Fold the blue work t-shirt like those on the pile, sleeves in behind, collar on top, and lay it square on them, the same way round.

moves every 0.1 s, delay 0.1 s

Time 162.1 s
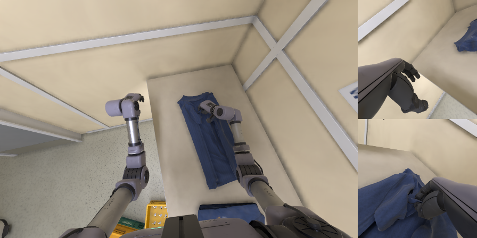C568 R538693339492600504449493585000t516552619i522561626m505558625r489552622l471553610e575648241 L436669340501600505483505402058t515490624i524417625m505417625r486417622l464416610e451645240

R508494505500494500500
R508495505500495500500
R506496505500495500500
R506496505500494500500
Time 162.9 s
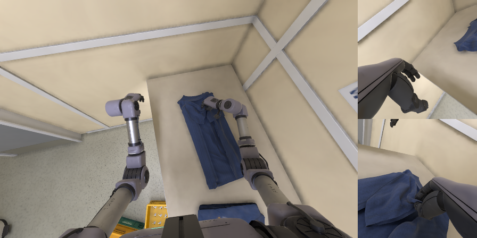C568 R544689344491600502434492575000t516552619i522561626m505558625r489552622l471553610e579643248 L436669340501600505483505402058t515490624i524417625m505417625r486417622l464416610e451645240

R507499506500493500500
R507499506500493500500
R507499505500493500500
R507500505500493499500
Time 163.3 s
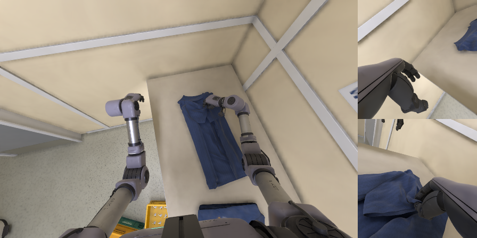C568 R547689346491600501428492568000t516552619i522561626m505558625r489552622l471553610e580641252 L436669340501600505483505402058t515490624i524417625m505417625r486417622l464416610e451645240

R507500506500493499500
R506500506500494500500
R504500503
hold
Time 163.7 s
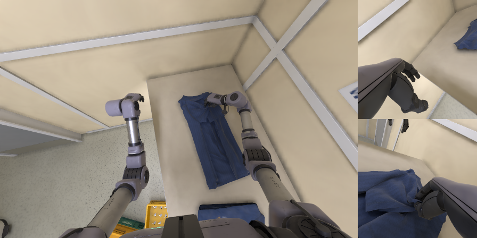C568 R550689348491600501421493561000t516552619i522561626m505558625r489552622l471553610e581639257 L436669340501600505483505402058t515490624i524417625m505417625r486417622l464416610e451645240

hold
hold
hold
R500502502
R500504504
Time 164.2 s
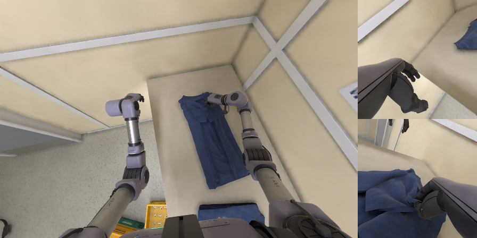C568 R550689348491600501421493561000t516552619i522561626m505558625r489552622l471553610e581638257 L436669340501600505483505402058t515490624i524417625m505417625r486417622l464416610e451645240

R499504504
R499503503
Rt503517490i498478491m500490496r500502500l500502500
Rt501499501i499489497m500496499r500505500l499505500
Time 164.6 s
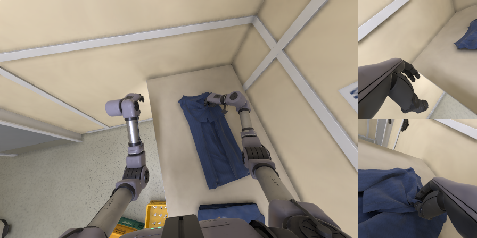C568 R550691349491600500421493561000t516552619i522561626m505558625r489552622l471553610e580638259 L436669340501600505483505402058t515490624i524417625m505417625r486417622l464416610e451645240

Rt499482505i500500499m500503500r499509500l498510500
Rt499479506i500501499m500504500r499508500l498508500
Rt500480505m500505500
Rt500492501m500502500
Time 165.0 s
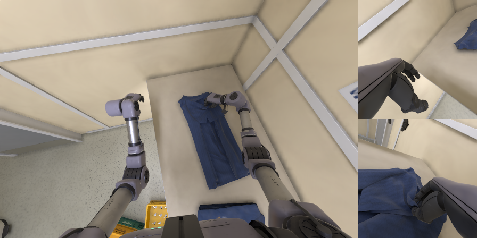C568 R550691349491600501421493561011t515535624i522561625m505561625r488561622l469562609e580638259 L436669340501600505483505402058t515490624i524417625m505417625r486417622l464416610e451645240

Rt500499500
Ri500501500r500501500l500501500
Rt500498500i500504500m500503500r500504500l499503500
hold
hold
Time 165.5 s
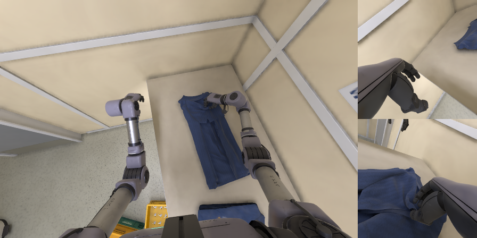C568 R550691349491600501421493561021t515529625i522565625m505564625r488565622l468566609e580638259 L436669340501600505483505402058t515490624i524417625m505417625r486417622l464416610e451645240

Rl500501500
Rt500496500i500504500m500504500r500504500l499504500
hold
Rt500497500
hold
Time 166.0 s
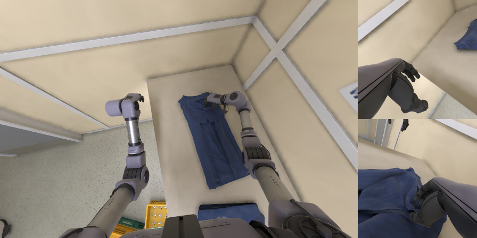C568 R550691349491600501421493561029t515525625i522569625m505569625r487570622l467570609e580638259 L436669340501600505483505402058t515490624i524417625m505417625r486417622l464416610e451645240

hold
Rt500499500i500501500m500501500r500501500l500501500
Rt500496500i500503500m500504500r500503500l499504500
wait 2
Rt500499500
Rt500496500i500504500m500503500r500504500l499503500
hold
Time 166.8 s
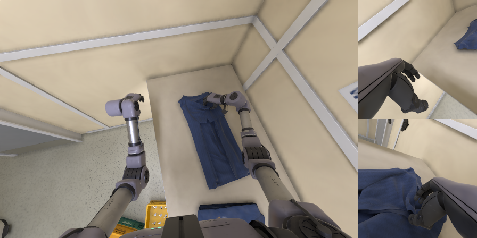C568 R550691349491600501421493561036t515521625i523572625m505573625r487572622l466574609e580638259 L436669340501600505483505402058t515490624i524417625m505417625r486417622l464416610e451645240

Rm500503500
hold
hold
R500500500500499500500i500501500r500501500l500501500
R501497500500498500500
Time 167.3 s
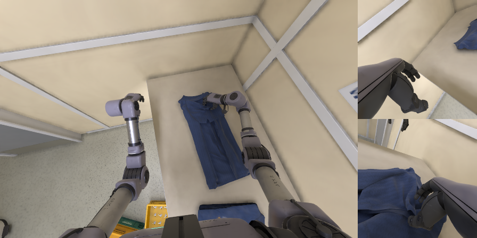C568 R550691349491600501421493561044t515517625i523576625m505576625r487576622l466576609e580638259 L436669340501600505483505402058t515490624i524417625m505417625r486417622l464416610e451645240

R502494500500497500500t500499500m500501500l500501500
R503490499500497499500
R503487499500497499500t500499500i500501500m500501500r500501500l500501500
R505485499501496500500
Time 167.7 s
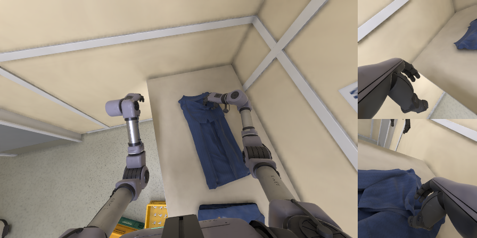C568 R550688349492600500419493558045t515517625i523577625m505577625r487577622l466577610e581637259 L436669340501600505483505402058t515490624i524417625m505417625r486417622l464416610e451645240

R506485499501496500500t500499500i500501500m500501500r500501500l500501500
R507487498500497500500
R507491498500497500500
R510495496500495499500
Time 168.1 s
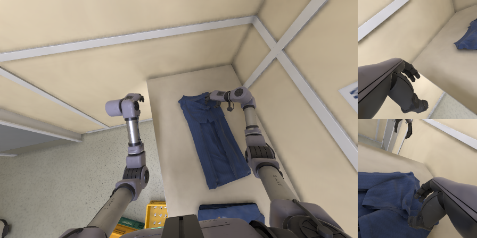C568 R553682349492600501416493554047t515516625i523578625m505578625r486578622l465578610e583636259 L436669340501600505483505402058t515490624i524417625m505417625r486417622l464416610e451645240

R513497494500494499500
R516498491501493499500
R520499488501493499500
R522499486501493499500
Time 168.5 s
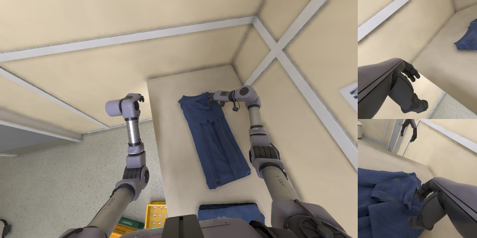C568 R558680346493600501412494546047t515516625i523578625m505578625r486578622l465578610e587635259 L436669340501600505483505402058t515490624i524417625m505417625r486417622l464416610e451645240

R522500486500493499500
R520500488500493499500
R519500489500493499500
R516501490500494499500
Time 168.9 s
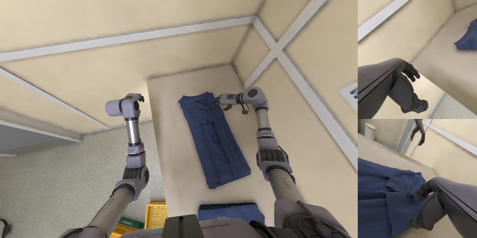C568 R569680340495600502407495535047t515516625i523578625m505578625r486578622l465578610e595633255 L436669340501600505483505402058t515490624i524417625m505417625r486417622l464416610e451645240

R513503492500495499500
R511505493500496499500
R509505494499496499500
R505503497
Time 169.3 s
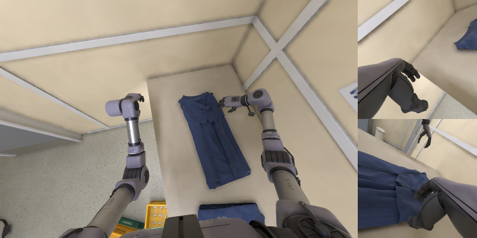C568 R574681336496600502404496529047t515516625i523578625m505578625r486578622l465578610e597632254 L436669340501600505483505402058t515490624i524417625m505417625r486417622l464416610e451645240

hold
hold
hold
R498508502500499500500
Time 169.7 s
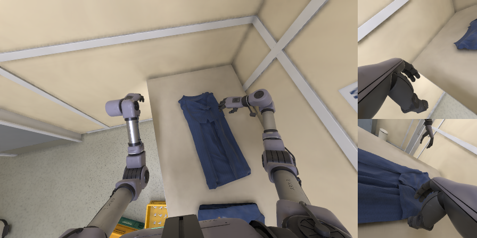C568 R575682335497600501404496527047t515516625i523578625m505578625r486578622l465578610e597632254 L436669340501600505483505402058t515490624i524417625m505417625r486417622l464416610e451645240

R497515505500498499500
R497517505
R498515505500499499500
R498514503500498499500
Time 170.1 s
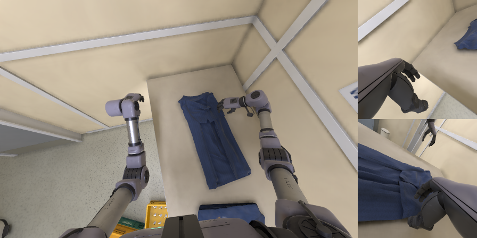C568 R574689337497600500403497525047t515516625i523578625m505578625r486578622l465578610e594632258 L436669340501600505483505402058t515490624i524417625m505417625r486417622l464416610e451645240

R498513503
R499512502
R499511501500500499500
R499510500
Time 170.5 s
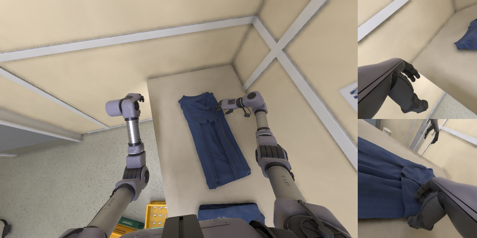C568 R573693338498600500403498523047t515516625i523578625m505578625r486578622l465578610e592632259 L436669340501600505483505402058t515490624i524417625m505417625r486417622l464416610e451645240

R499507500t500502500i500498500m500498500r500498500l500499500
Rt501505500m500499500r500495500l501496500
R501501500t501514498i500494499m500497499r500494500l501494500
Rt500502500i500498500m500497500r500498500l500499500
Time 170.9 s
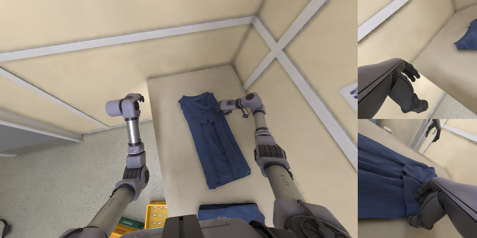C568 R573696338499600500403499523042t515519624i523576625m505577625r487575622l466576610e590632260 L436669340501600505483505402058t515490624i524417625m505417625r486417622l464416610e451645240

R502500500t500506499i500496500r500498500l500498500
Rt502521494i499487498m500493499r500496500l501496500
R502500499t504538484i498478494m500488497l501495500
R502500499500500501500t504537482i498478493m500487496r500495500l501495500
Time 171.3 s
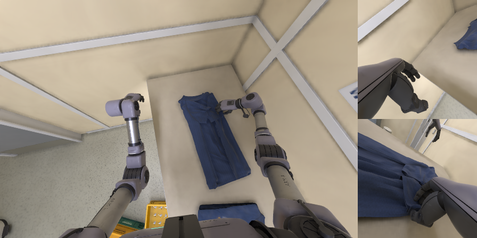C568 R574696338499600500403499523005t517544618i522561623m505568624r487570622l467571610e591632260 L436669340501600505483505402058t515490624i524417625m505417625r486417622l464416610e451645240

R502500499t503523488i499485494m500489497r501494500l501494500
R502500500t503517492i499484495r501494500l501494500
R502500500t503517491i499482494m500492498r500495500l501495500
R502500500t503518490i498481493m500491498r500496500l501496500
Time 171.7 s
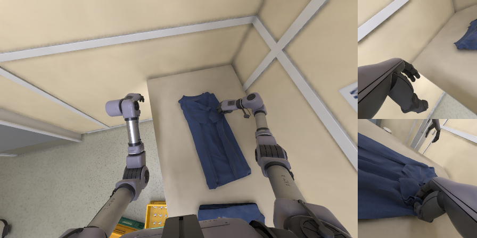C568 R575696338498600500403498523000t516550617i522562624m505563623r488564622l468564610e591632260 L436669340501600505483505402058t515490624i524417625m505417625r486417622l464416610e451645240

R502500499t504519489i498479492m500490497r500496500l501496500
R502500499500500501500t504521488i498478492m500489497r500496500
R502500499t504522487i498478491l501498500
R502500500t504523486i498477490m500489496r500498500l500498500
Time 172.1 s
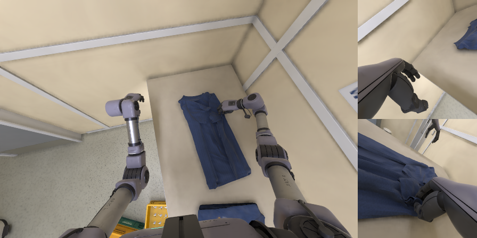C568 R575696338497600500403497523000t516550618i522562625m505562624r488559622l469560610e592631260 L436669340501600505483505402058t515490624i524417625m505417625r486417622l464416610e451645240

Rt504524486i498476490m500488495r500498500l501497500
R501500500
Rt504524485r500498500
Ri498474489m500488495l500499500
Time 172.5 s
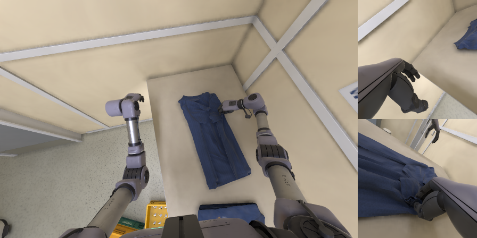C568 R576696338497600500403497523000t516551618i522563625m505561625r488557622l470557610e592631260 L436669340501600505483505402058t515490624i524417625m505417625r486417622l464416610e451645240

Rr500498500
Rm500488495l500499500
Rt504525484i498473489m500488495
hold
Ri498473488m500487494r500499499l500499500
R500499500501500501500t505526483i498473488
R499497500r500499500l500499500
R499495500500500501500
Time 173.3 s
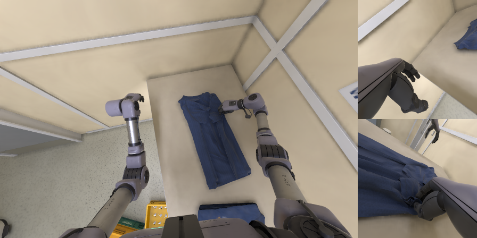C568 R576695338496600501403496523000t516550619i522562626m505560625r489554621l470555610e592631260 L436669340501600505483505402058t515490624i524417625m505417625r486417622l464416610e451645240

R498493500
R498491500500500501500
R497490499500500502500
R497489499
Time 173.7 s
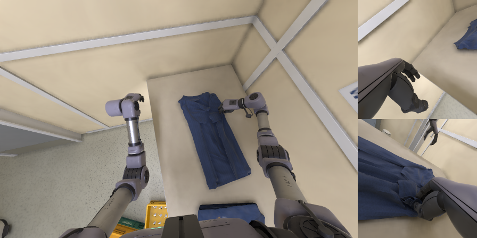C568 R575692338495600501403495523000t516551619i522562626m505560625r489553622l470555610e593631259 L436669340501600505483505402058t515490624i524417625m505417625r486417622l464416610e451645240

R497489500500500501500
R498493501
R500498500
hold
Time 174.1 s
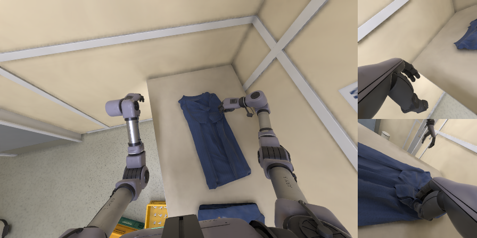C568 R574689338493600501403493523000t516551619i522562626m505560625r489553622l470555610e594631258 L436669340501600505483505402058t515490624i524417625m505417625r486417622l464416610e451645240

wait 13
R499499500
R495493501
R491488502
R489486502
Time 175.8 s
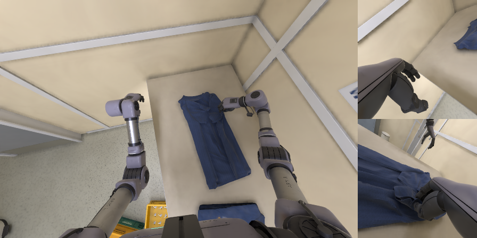C568 R573686338493600501403493523000t516551619i522562626m505560625r489553622l470555610e594632258 L436669340501600505483505402058t515490624i524417625m505417625r486417622l464416610e451645240

R488487501
R487489501
R486490501
R485491502500499500500
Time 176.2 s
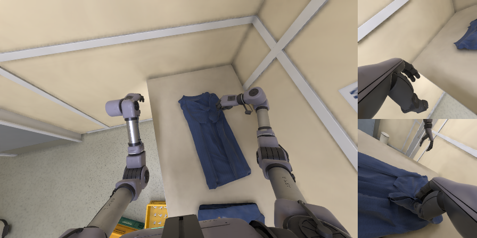C568 R567681338494600501403493523000t516551619i522562626m505560625r489553622l470555610e593632258 L436669340501600505483505402058t515490624i524417625m505417625r486417622l464416610e451645240

R484492502
R484493502500499499500
R483494501500499499500
R482494501500499499500
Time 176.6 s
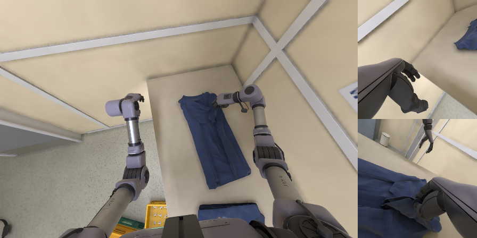C568 R559677339495600501403495522000t516551619i522562626m505560625r489553622l470555610e589634259 L436669340501600505483505402058t515490624i524417625m505417625r486417622l464416610e451645240

R481495501500499499500
R481496502500499499500
R482497502499499499500
R488498501
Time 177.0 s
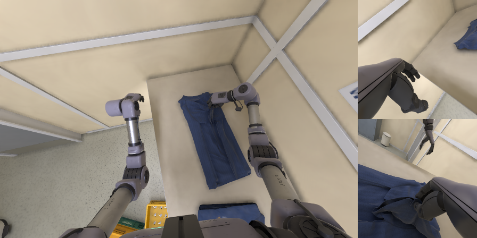C568 R551676340497600501402496520000t516551619i522562626m505559625r489553622l470555610e584635261 L436669340501600505483505402058t515490624i524417625m505417625r486417622l464416610e451645240

hold
hold
hold
hold
hold
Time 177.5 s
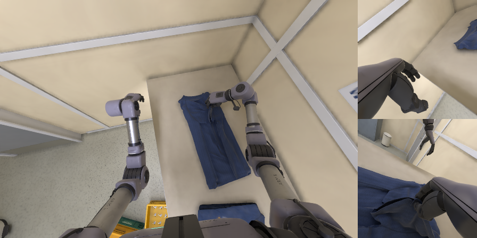C568 R550675340497600500402497520000t516551619i522562626m505559625r489553622l470555610e583635261 L436669340501600505483505402058t515490624i524417625m505417625r486417622l464416610e451645240

hold
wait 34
R492500501500500499500
R485501501500500498500
R481502501500500498500
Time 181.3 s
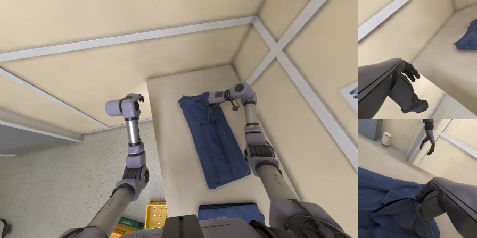C568 R547676340498600500402498520000t516551619i522562626m505559625r489553622l470555610e581635261 L436669340501600505483505402058t515490624i524417625m505417625r486417622l464416610e451645240

R483503501500500498500
R484503501500500498500
R485504501500500498500
R484504501499500498500
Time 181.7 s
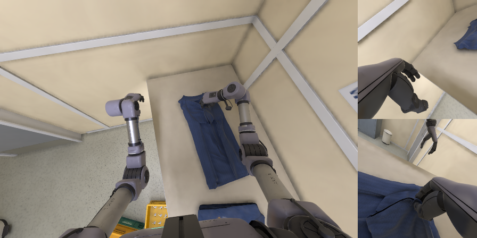C568 R540677341501600500402501520000t516551619i522562626m505559625r489553622l470555610e575637262 L436669340501600505483505402058t515490624i524417625m505417625r486417622l464416610e451645240

R485505502499500498500
R486505502500500498500
R487506501500500497500
R487507501
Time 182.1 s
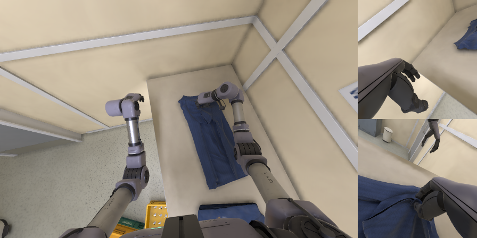C568 R534680341505600499402505520000t516551619i522562626m505559625r489553622l470555610e570637263 L436669340501600505483505402058t515490624i524417625m505417625r486417622l464416610e451645240

R488508501500500498500
R488509501500500498500
R488510501499500498500
R488510501499500497500
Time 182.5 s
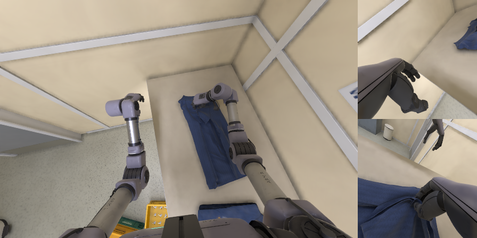C568 R529683342507600499402508520000t516551619i522562626m505559625r489553622l470555610e566637264 L436669340501600505483505402058t515490624i524417625m505417625r486417622l464416610e451645240

R490510501
R494506501
R498502500
R500500500
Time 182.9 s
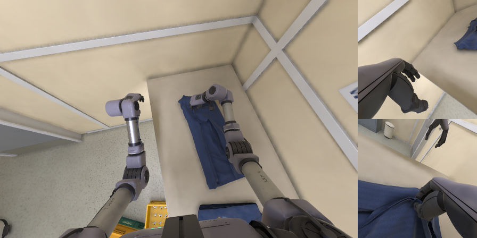C568 R526686342510599498403510520000t516551619i522562626m505559625r489553622l470555610e562637265 L436669340501600505483505402058t515490624i524417625m505417625r486417622l464416610e451645240

hold
hold
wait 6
R499504501501501502500
R498507503501503505500
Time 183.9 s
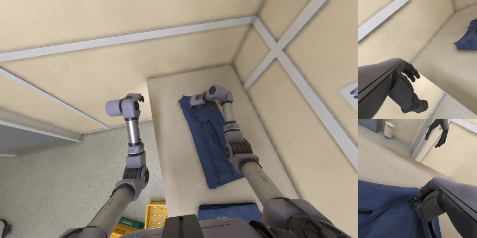C568 R526686342510600498403510520000t516551619i522562626m505559625r489553622l470555610e562637265 L436669340501600505483505402058t515490624i524417625m505417625r486417622l464416610e451645240

R498507503501505507500
R497505503502505507500t505526484
R497504503502504505500t503518491i498478492m500490496r500501500l500501500
R496502503501504503500t500499501i499489496m500496498r500504500l499504500
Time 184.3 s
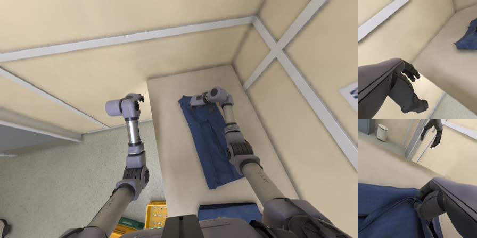C568 R525689343501600500403501526000t516551619i522562626m505559625r489553622l470555610e564638264 L436669340501600505483505402058t515490624i524417625m505417625r486417622l464416610e451645240

R496501503501504502500t499483505i500498499m500501500r499508500l499505500
R496501502501504502500t499484505i500496499m500499500r500504500
R496501502501504502500t499481504i500501499m500503500r500505500l499505500
R496501503501504502500t500492502i500501500m500501500r500502500l499503500
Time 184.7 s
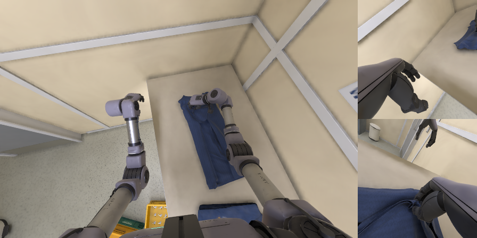C568 R523690345497600501405497532006t515538623i522559625m505559625r488560622l469559610e563639263 L436669340501600505483505402058t515490624i524417625m505417625r486417622l464416610e451645240

R496500503501504502500t500495500i500505500m500505500r500505500l499505500
R496500502501504502500t500501499i500502500m500502500r500502500l500502500
R496500502501503502500t500498499i500505500m500504500r500504500l499504500
R495500503501503502500t500499500i500502500m500501500r500501500l500501500
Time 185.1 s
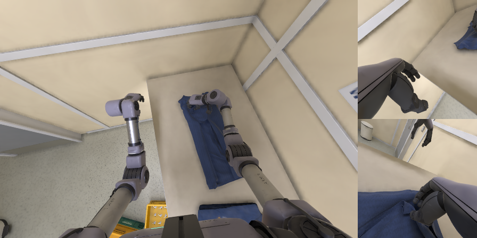C568 R521690346494600503408493538018t515530624i522563625m505563625r488564622l468564610e563640261 L436669340501600505483505402058t515490624i524417625m505417625r486417622l464416610e451645240

R495500504501504502500t500496500i500505500m500504500r500504500l499504500
R495501504501504502500t500493500i501506500m500507500r499507500l499506500
R493501504501504502500t500491500i501509500m500510500r499510500l498509500
R492500505501503502500t500499500i500501500m500501500r500501500l500501500
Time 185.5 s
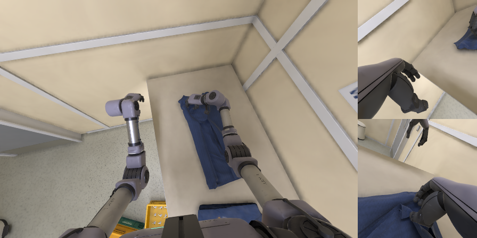C568 R518690348491599505410490543030t515524624i522569625m505569625r487570622l467570610e561640261 L436669340501600505483505402058t515490624i524417625m505417625r486417622l464416610e451645240

R490500506501503502500t500499500i500501500m500501500r500501500l500501500
R489500507501503502500t500497500i500503500m500503500r500503500l499503500
R488500508501503501500t500495500
R488500508501503501500t500498500i500501500m500501500r500501500l500501500
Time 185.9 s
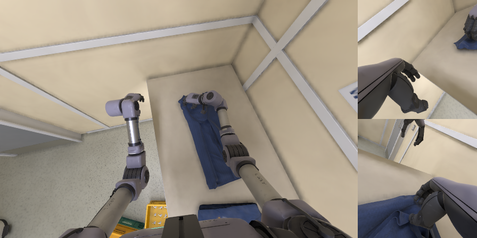C568 R514690350488599506412487546036t515522624i523572625m505572625r487573622l466573610e559640262 L436669340501600505483505402058t515490624i524417625m505417625r486417622l464416610e451645240

R488499508501503502500t500498500i500502500m500501500r500501500l500502500
R490500507501503502500m500501500
R493500508501504502500
R495499507501504501500
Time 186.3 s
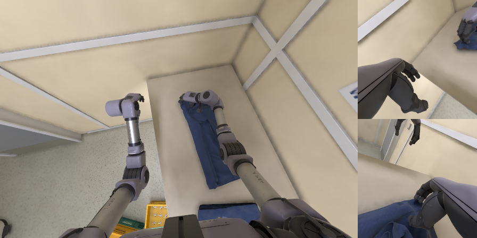C568 R509690354486599508415484551043t515518624i523576625m505575625r487576622l466577610e555638264 L436669340501600505483505402058t515490624i524417625m505417625r486417622l464416610e451645240

R497497506501503501500
R498496506501503500500
R499492506500503500500
R499488506500503500500
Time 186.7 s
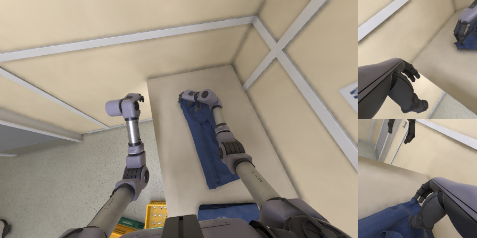C568 R508689357486598510418483554043t515518624i523576625m505576625r487576622l466577610e555638265 L436669340501600505483505402058t515490624i524417625m505417625r486417622l464416610e451645240

R500485506500502500500
R501482505500502500500
R502480505500503500500
R503482504500503500500
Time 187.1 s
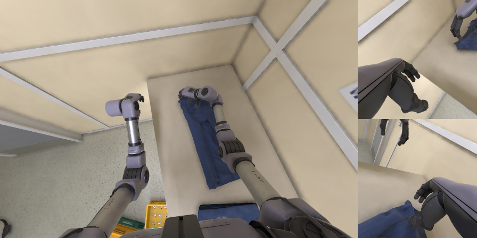C568 R508682360486598510421483558043t515518624i523576625m505576625r487576622l466577610e555637266 L436669340501600505483505402058t515490624i524417625m505417625r486417622l464416610e451645240

R502489502
hold
hold
hold
hold
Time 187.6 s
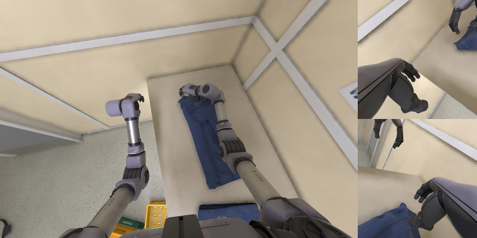C568 R509678360486598511422483560043t515518624i523576625m505576625r487576622l466577610e555637266 L436669340501600505483505402058t515490624i524417625m505417625r486417622l464416610e451645240

R493498496498502500500t500498500i500501500m500502500r500502500l500501500 L502502496500499499500
R487497492496505499500 L505505492499498498500
R485498490496505499500t500497500i500502500m500503500r500503500l499502500 L505506490499497498500
R486498490496505499500t500499500m500501500 L505505491500497498500
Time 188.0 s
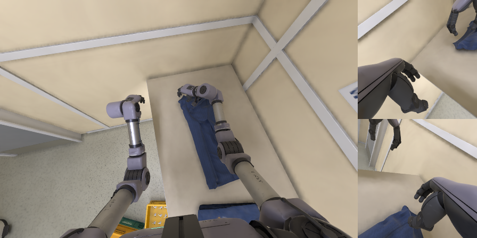C568 R504677358488599507425486564047t515516624i523577625m505578625r486578622l465578610e552638265 L438671337503600504486505401058t515490624i524417625m505417625r486417622l464416610e452646238

R485498490496505499500t500497500i500503500m500502500r500503500l499503500 L506506491499498498500
R485498490496505499500t500499500i500502500r500501500l500501500 L505506491499498498500
R484497490496505499500t500497500i500503500m500503500r500502500l499503500 L505506491499497498500
R485497490495505498500t500499500i500501500m500501500r500501500l500501500 L505506491499497498500
